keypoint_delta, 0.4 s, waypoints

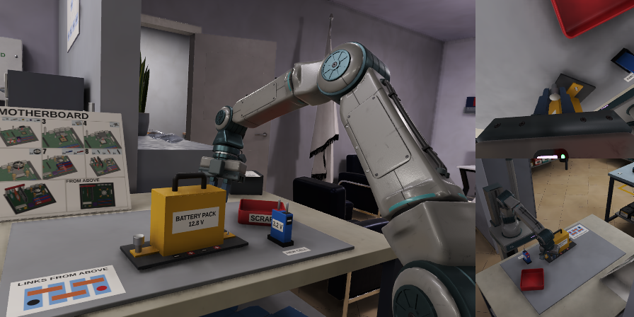R -42 218 783, -12 95 -28, 91 0 -40, 20. Base. Camera 289, 1 12 99, 100 -6 0

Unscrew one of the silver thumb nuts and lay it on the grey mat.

R489528515511501491501501502 B500500500
